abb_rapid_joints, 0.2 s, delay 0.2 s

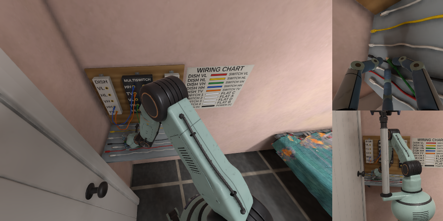R joints -17 41 119 152 37 5, 528 250 873, 59 50 -64, -47 -43 -77, 25, tips 0 -21 147, 18 11 146, -18 10 147. Torso joints 288. Base. Head -25 43. Camera 46 176 1544, 66 -31 -69, -42 -91 0
MoveAbsJ [-16.9,40.5,118.6,151.6,36.6,5.0], vmax, fine, tool0;
g_MoveTo 25.2;
Set_thumb [0.0,-20.6,146.9];
Set_index [17.7,10.6,146.4];
Set_middle [-17.7,10.3,146.7];
Set_torso [287.9];
Set_base [0.0,0.0,0.0];
Set_head [-24.9,43.5];

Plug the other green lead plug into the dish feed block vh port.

MoveAbsJ [-17.1,41.9,118.3,152.9,37.8,3.7], vmax, fine, tool0;
Set_thumb [0.0,-20.7,146.9];
Set_index [17.9,10.6,146.3];
Set_middle [-18.0,10.0,146.7];
